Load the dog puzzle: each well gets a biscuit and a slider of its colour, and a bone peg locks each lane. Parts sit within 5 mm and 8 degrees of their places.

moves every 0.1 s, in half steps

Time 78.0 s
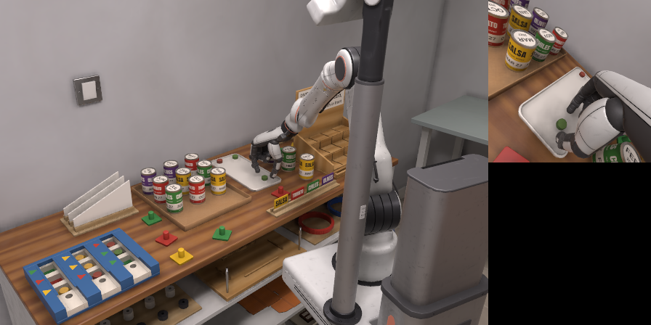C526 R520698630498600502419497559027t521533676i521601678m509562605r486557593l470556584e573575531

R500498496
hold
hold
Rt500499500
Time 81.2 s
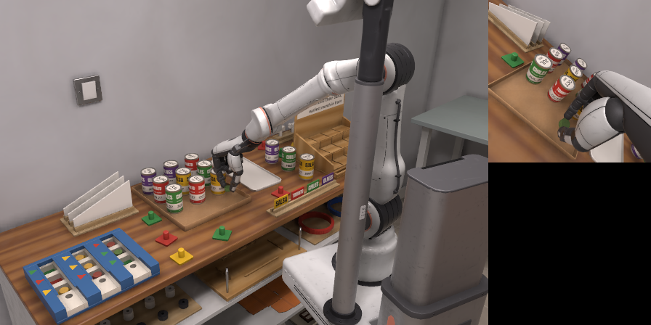C526 R486685578498600503424497565007t521544677i522583679m509562599r486558588l470557579e580568499

R451494433498504502500
R451496433
R447498429498502502500
R443498424498504500500
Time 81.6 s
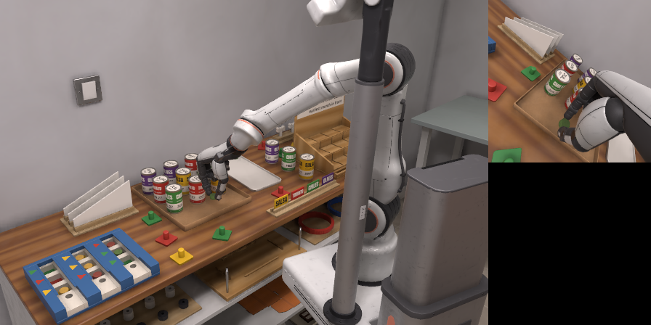C526 R475684563498600503426496567007t521544677i522583679m509562599r486558588l470557579e581568497

R438498418498504500500
R432500412498504502500
R426502405498504502500
R423502403498504502500
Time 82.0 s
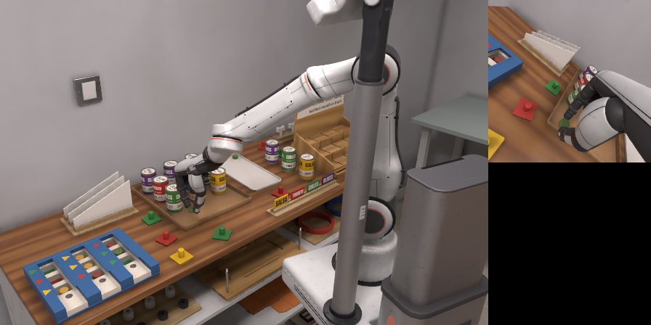C526 R459684544498600503428496570007t521544677i522583679m509562599r486558588l470557579e575568498

R421504403498504502500
R420506405498504500500
R420508405498504500500
R418510405498504502500
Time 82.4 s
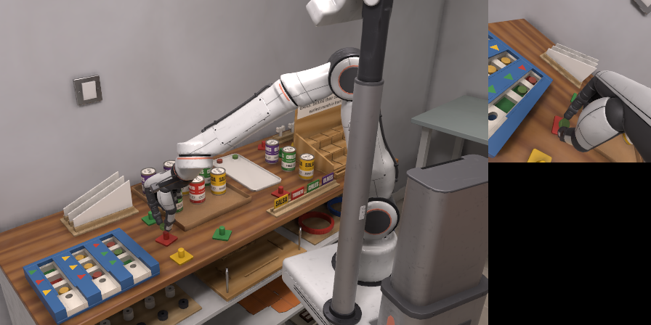C526 R444686525498600503431496572007t521544677i522583679m509562599r486558588l470557579e561570497

R420512409498504502500
R424516415
R433518426498502502500
R450520447498502502500
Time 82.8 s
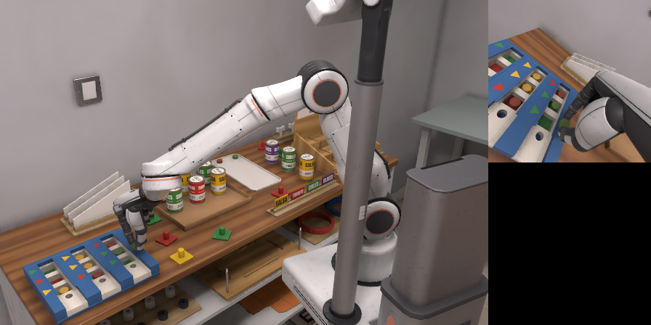C526 R426690505498600503433496574007t521544677i522583679m509562599r486558588l470557579e545576492

R466520464
R483520481498500502500
R491516491
R498510498
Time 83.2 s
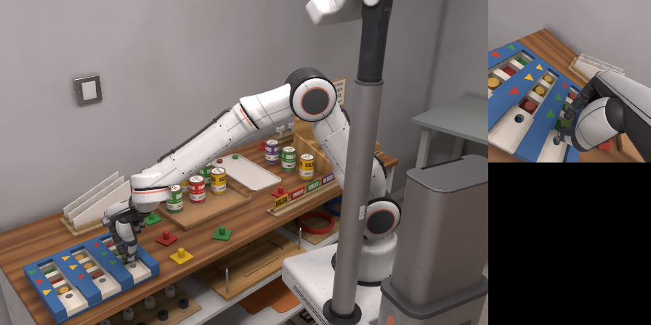C526 R422695501498600503433496575007t521544677i522583679m509562599r486558588l470557579e538579490

Rt501504499
hold
hold
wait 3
R502498502
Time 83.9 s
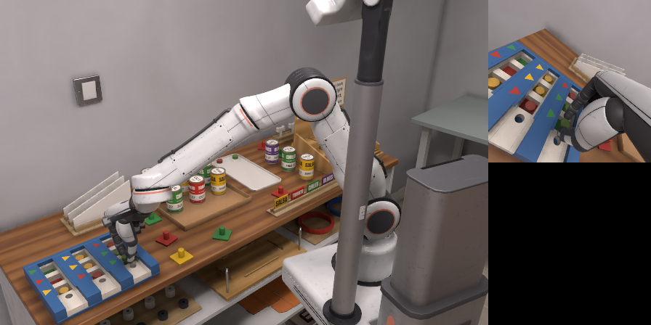C526 R422695501498600503433496574007t522544677i522583679m509562599r486558588l470557579e538579490

hold
R502498502
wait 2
R502500502t500502499i500498499
R502502504t501500500i500499500
Rt500499500i500501500
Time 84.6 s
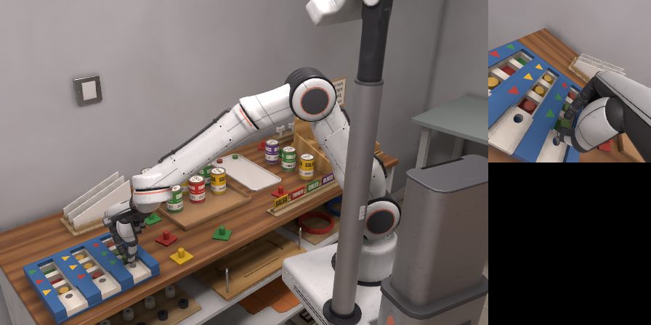C526 R422695502498600503433496574009t522543677i522584679m509562599r486558588l470557579e538579490

Rt500499500i500502500
Rt500498500i500503500
R500496500t500497500i500503500
R498486504498500496500t500493500i499511500m500500503r500499502l500499502
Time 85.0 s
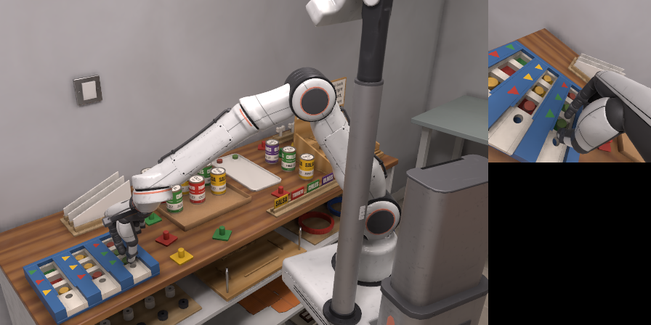C526 R422695502498600503433496574012t522541677i522586679m509562599r486558588l470557579e538580490

R495480512491500493500t500488500i499515500r500500503
R487486523483500487500t500492500m499500503r500500503l500499503
R482498527479500481500t500497500m499500503r499500503
R487510519485500487500t500502500i500501499m500500503l500500503
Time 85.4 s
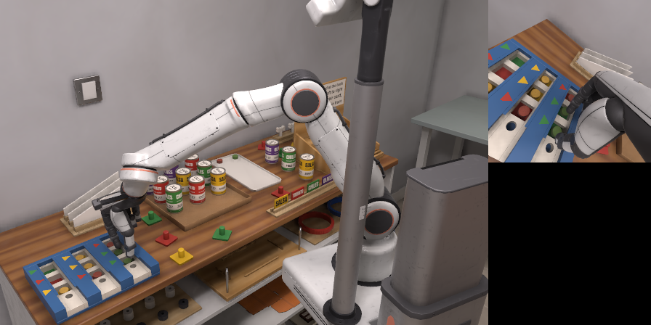C526 R419693505509599491434513574029t522531677i522601679m509562603r486558592l470556583e535582494

R495512508m500500503r500499502
R500512502r500499502
R502510500
R504508500
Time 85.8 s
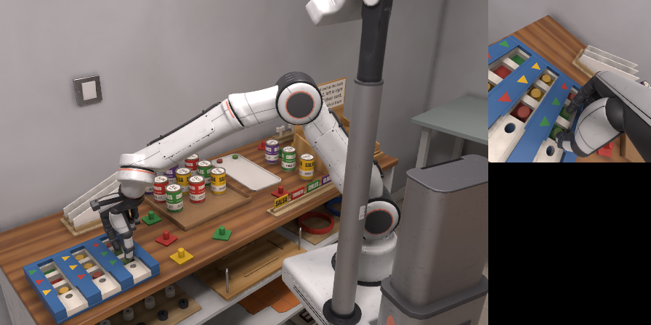C526 R418696506509599490434514574026t522533677i522600678m509562605r486557594l469556584e532583495

R504502498500500500500
R504502494
R505502492
R506502494i499501501
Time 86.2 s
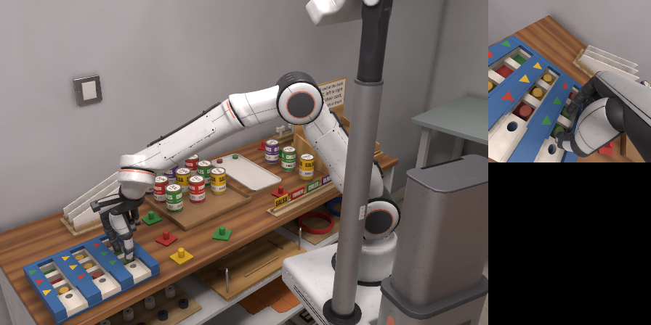C526 R419696505509599490434513574026t522533677i522600678m509562605r486557594l469556585e532583494

R504500498
R502492500
R502486500
hold
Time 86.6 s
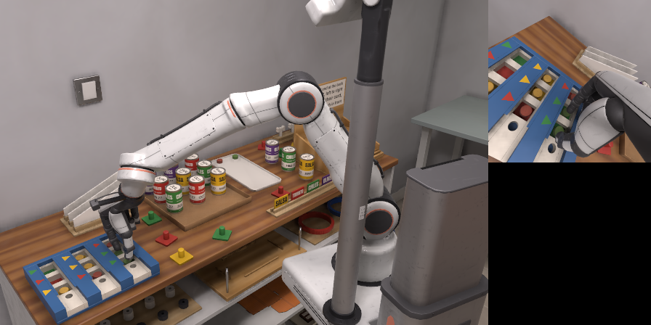C526 R419694504509599490434514574027t522533677i521601679m509562605r486557594l469556585e533583494

hold
hold
R503488512
R502480526500504502500
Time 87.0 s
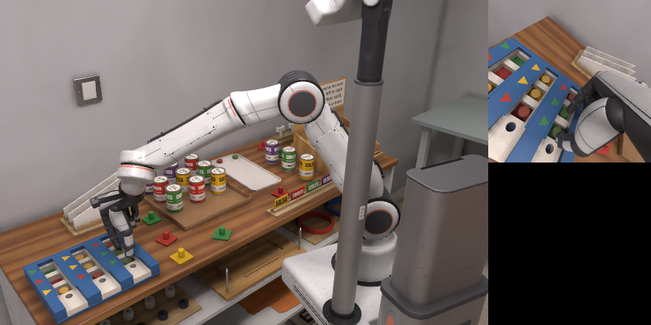C526 R419693506509599490434514574027t522533677i521601679m509562605r486557594l469556585e533582494

R503472544502514504500
R508466560502524506500
R517460581503536510500
R527460598505544512500
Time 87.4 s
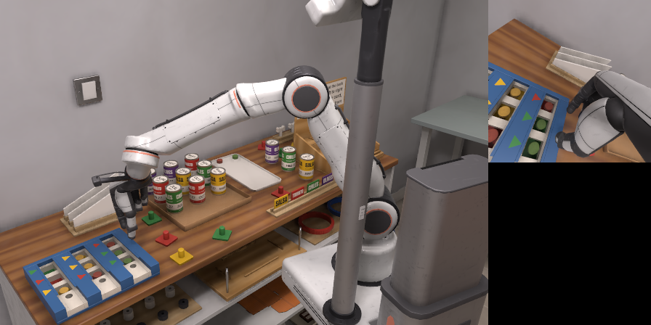C526 R420685521501600490451509587027t522533677i521601679m509562605r486557594l469556585e536580497

R533462608507546512500
R537466610507548512500
R543468611507550512500
R547472611507550510500
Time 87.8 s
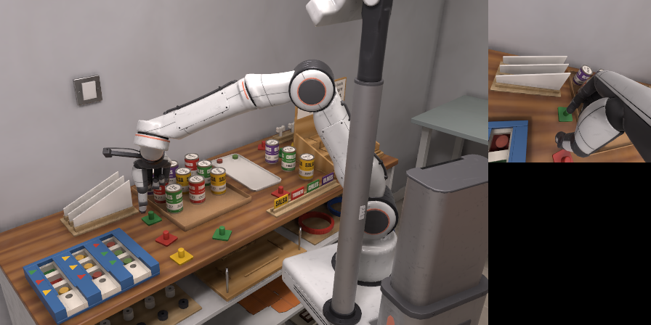C526 R427679542490599495480503598027t522533677i521601679m509562605r486557594l469556585e541578502

R549474611507550510500
R549476609507550510500
R551480607505550510500
R553482609505552510500
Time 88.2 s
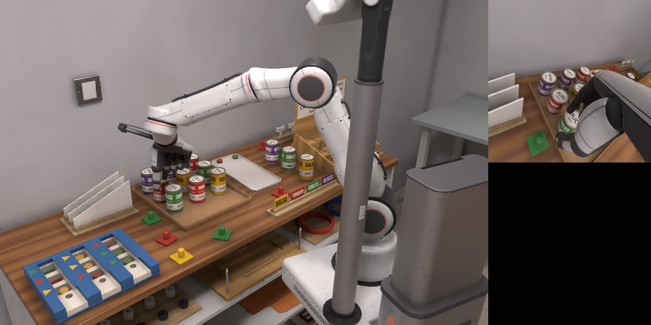C526 R438674570481598504522501597027t522533677i521601679m509562605r486557594l469556585e543578507

R553484607507552510500
R553484607507550510500
R553488607506540506500
R555490607504528504500
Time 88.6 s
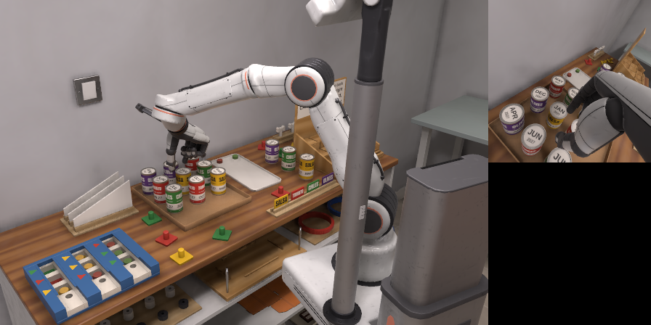C526 R449671594477596514552500585027t522533677i521601679m509562605r486557594l469556585e541580513

R555492609504514502500
R555494611502506500500
R553498607502502498500
R555502609
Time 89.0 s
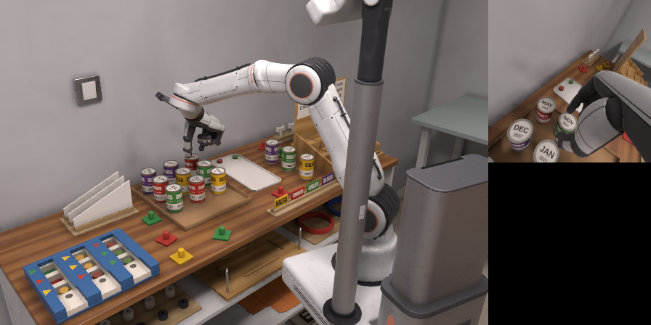C526 R459670615478596515556500583027t522533677i521601679m509562605r486557594l469556585e543581522

R553506609
R553514611504502500500
R549522607504502498500
R549534607504502498500
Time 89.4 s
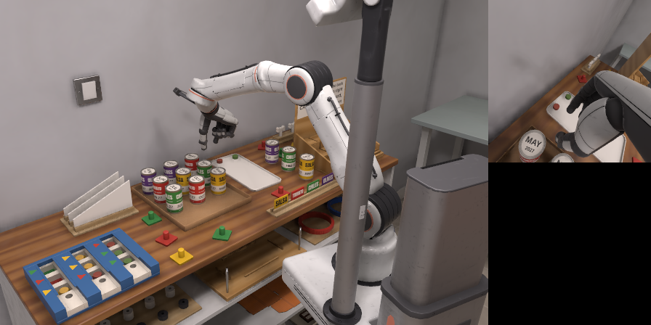C526 R471674642480597516557499582027t522533677i521601679m509562605r486557594l469556585e543585532

R543548601504502500500
R534560592504502500500
R523568577504502498500
R514570559
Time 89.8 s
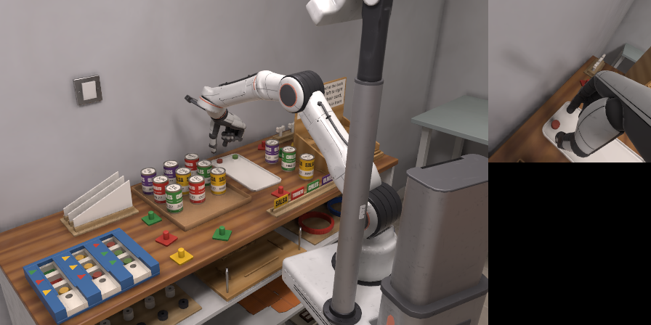C526 R477688661481597517558497581027t522533677i521601679m509562605r486557594l469556585e540595544

R507562540504502500500
R499546522
R499532512
R501522508
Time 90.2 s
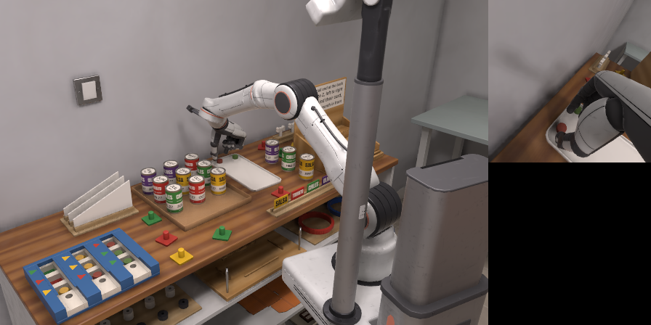C526 R478697666481597518559497581027t522533677i521601679m509562605r486557594l469556585e537602550

R500510504
R500502500500500500500
hold
hold
hold
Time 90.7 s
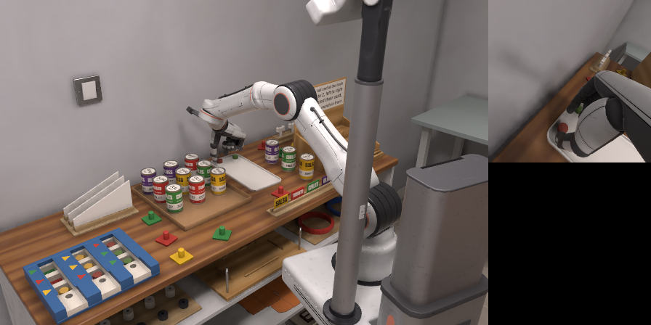C526 R477698667481597518559496581027t522533677i521601679m509562605r486557594l469556585e537603551

hold
R502498498
R502498496
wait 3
R504504500t500506500i500492500
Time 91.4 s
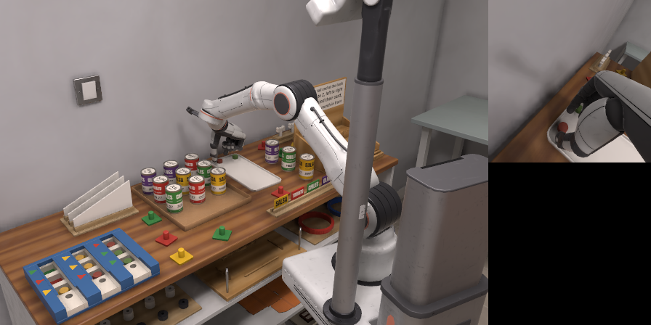C526 R477698666481597518559496581027t522533677i521601679m509562605r486557594l469556585e537603550

R504510500
R502512498t499506500i500492499
R500510496t499505500i500492499
R500508494t500505500i501493500
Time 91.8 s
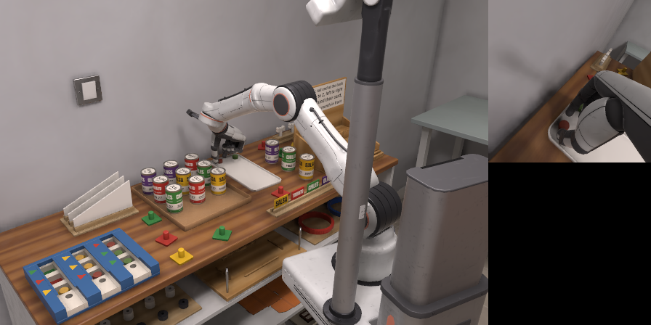C526 R477701666481597518559497581016t521539677i521593678m509562605r486557594l469556585e536604551

R500506496t500505500
R500502496t500505500i500494500
Rt500505500i500494500
Rt500502500i500498500
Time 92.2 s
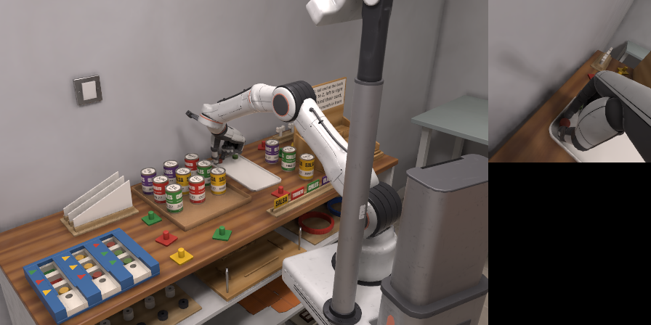C526 R477702665481597518559497581007t521545677i522585679m509562605r486557594l469556585e536604551

Rt500504499i501496499m500500498r500501498l501500499
Ri501496498m500500496r500501496l501500497
R502500498m500500495l501500496
R502496500m500500496r500501496
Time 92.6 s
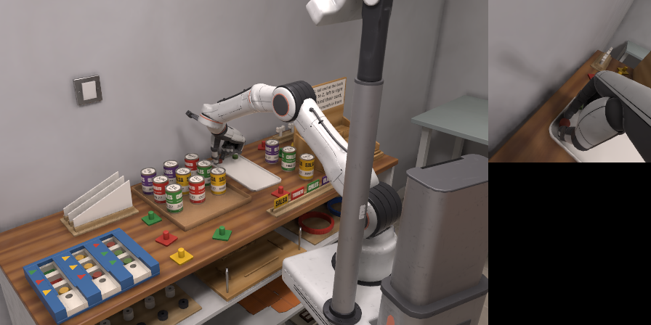C526 R477702665481597518559497581007t521545677i523584678m509562602r486557591l470556582e536604551

R502488498
R503478490m500500498l500501498
R503468480
R500454466500502502500
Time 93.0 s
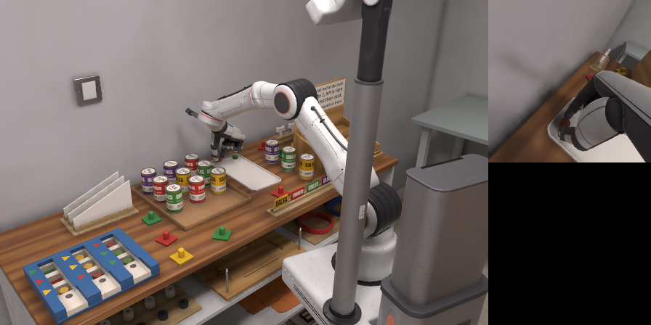C526 R477698663481597518559496581007t521545677i523584678m509562599r486558588l470557579e537601549

R497440450
R495418424500502502500
R489406398500498504500
R480404377500486504500
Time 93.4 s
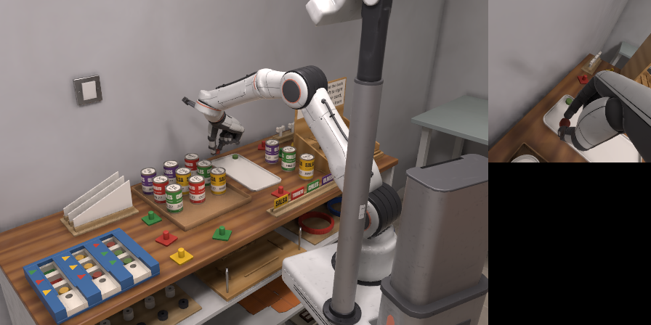C526 R475684651479596519560497580007t521545677i523584678m509562599r486558588l469557579e542588536

R471416364500476502500
R461432358498470502500
R450448353498468502500
R440464352498466502500
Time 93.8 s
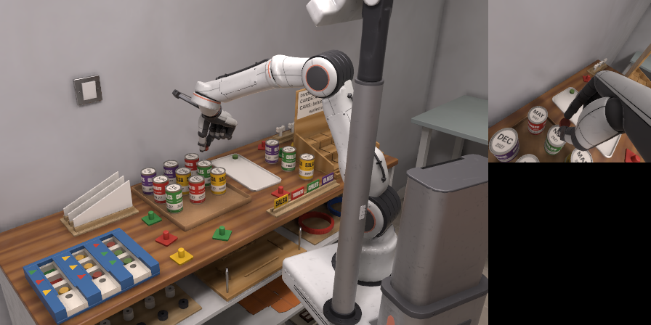C526 R466666617473595516542497591007t521545677i523584678m509562599r486558588l469557579e553575517

R432474352500466502500
R426482355500464502500
R420488355498464500500
R417494359498464500500
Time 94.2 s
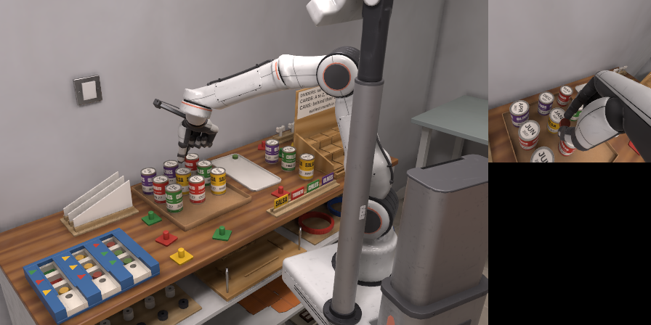C526 R450662585469595510518495598007t521545677i523584678m509562599r486558588l469557579e559571506

R413498361500464500500
R409504362500462500500
R405506362498460500500
R403512364498460500500
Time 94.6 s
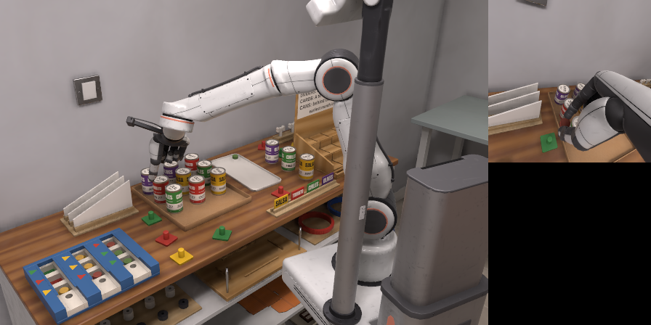C526 R430663555469595503491494599007t521545677i523584678m509562599r486558588l469557579e554572502

R401516364500460500500
R401524364500460500500
R403528366498460500500
R403536368498458498500
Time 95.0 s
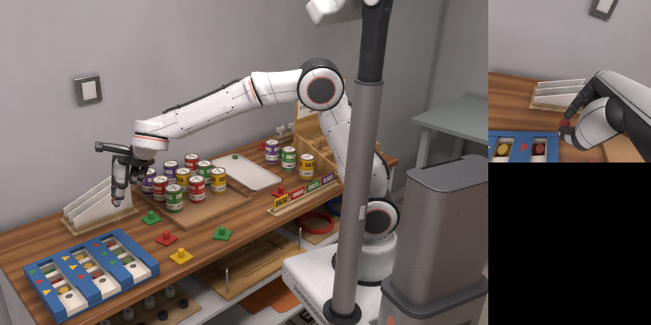C526 R409668526471596495463493593007t521545677i523584678m509562599r486558588l469557579e543577497

R407544372498460498500
R411558374498460498500
R418566377498462500500t502504499i500497500m500500499r500500499
R435568396498474500500
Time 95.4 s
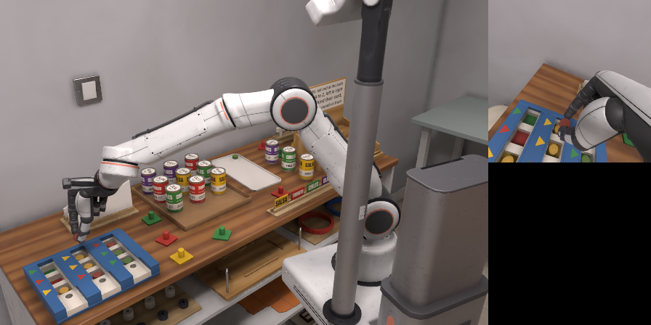C526 R390680498477597488438495578007t521545677i523585678m509562599r486558588l469557579e527587492

R452562417498488500500
R468550440
R479538459498498502500
R488528473
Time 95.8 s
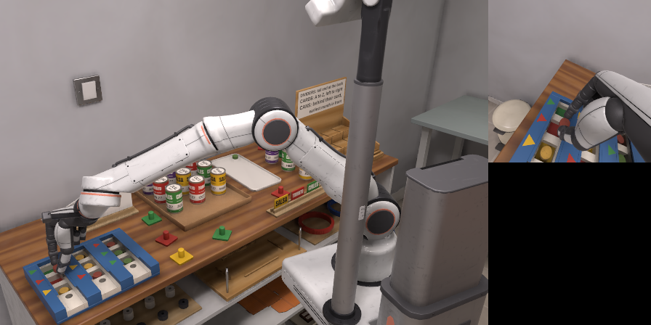C526 R382692484479597486434496575007t523546677i522585679m509562598r486558587l469557579e518596486

R493518480
R497508490t499503499i500496498
hold
hold
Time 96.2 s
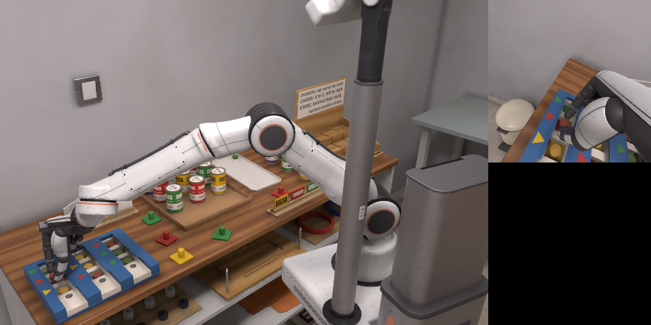C526 R381695481479597486434496575007t522545677i522584678m509562598r486558587l469557579e516598485

hold
hold
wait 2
R502500502
hold
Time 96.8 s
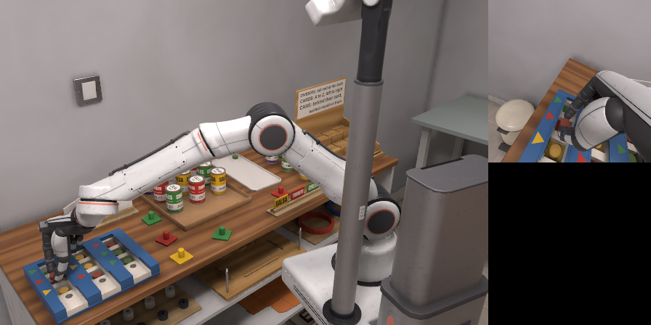C526 R381695482478597485434496575007t521545677i522584678m509562598r486558587l469557579e516598485

R502498502
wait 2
R504500502t500502500i500499500
R502502502t500499500i500499500
R502502502i500501500
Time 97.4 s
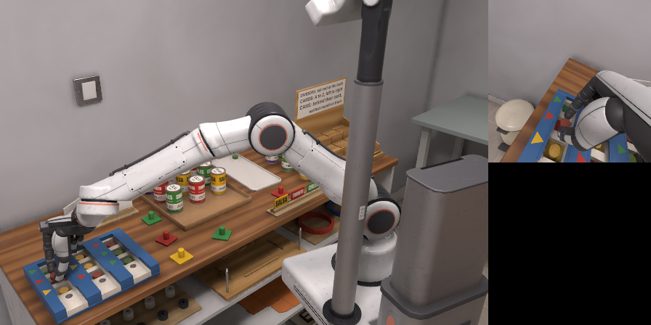C526 R381695482478597485434496575009t521543677i522585678m509562598r486558587l469557579e516598486

Rt500498500i500502500
Rt500498500i499503500
R502496502t500497500i499503500
R503488510t500493500i499510500m500500503r500499502l500499502
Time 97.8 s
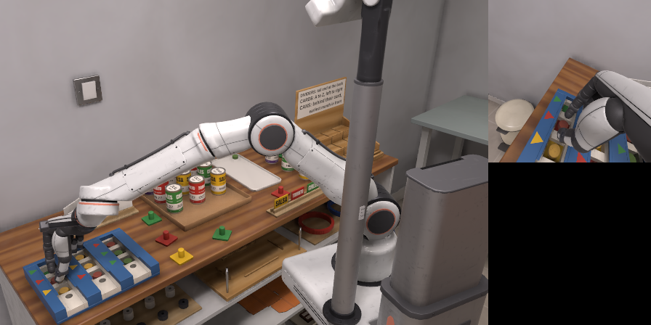C526 R381695482478597486434496575013t521541677i522587678m509562598r486558587l469557579e516598486

R503478522t500490500i499513500m500499504r500500503l500500502
R509466540t500493500m500499505r500500503l500500502
R516458555500498500500m500500503r500500503l500500502
R531450576i500502500m499500503r500500503l500500502
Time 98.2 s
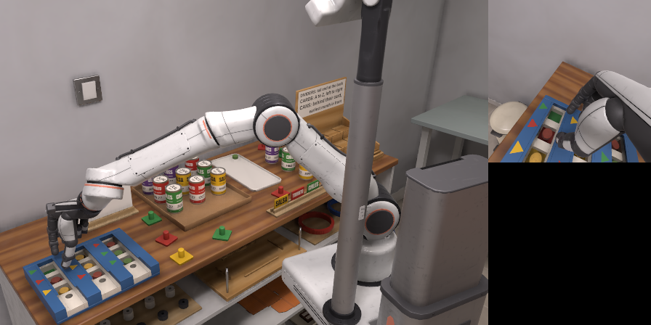C526 R382689490478597485433496574026t521533677i521599678m509562604r486558591l469557581e519594489

R544450589500498502500l501500502
R554454597500496502500r500499502
R561460602l501499501
R565466602l500499501
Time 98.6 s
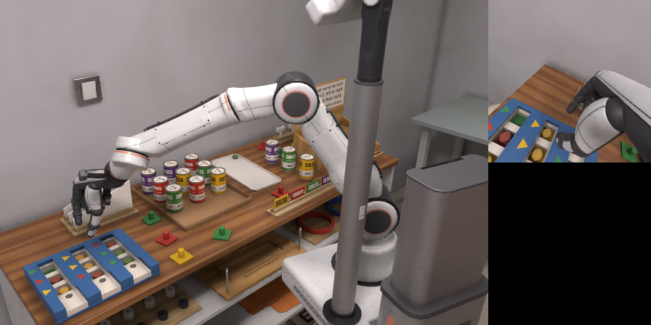C526 R395679514477596485432495573027t521532677i522600678m508562605r486557594l470556584e531584498

R565470598500498500500l500499501
R567474600
R567478600
R569480600
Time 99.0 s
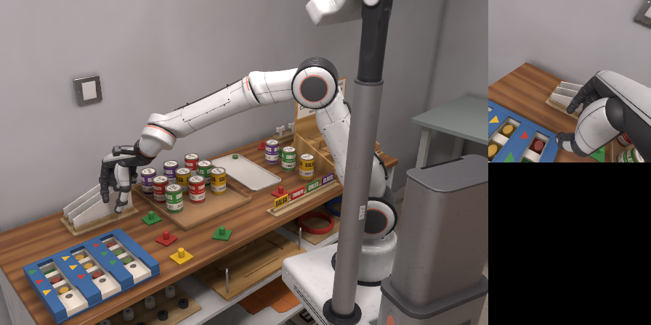C526 R407674533477596484431495572027t521532677i522600678m508562605r486557594l469555584e543577504

R569480602502502498500
R567484598504516496500
R569486600508532493500
R567488598511540491500
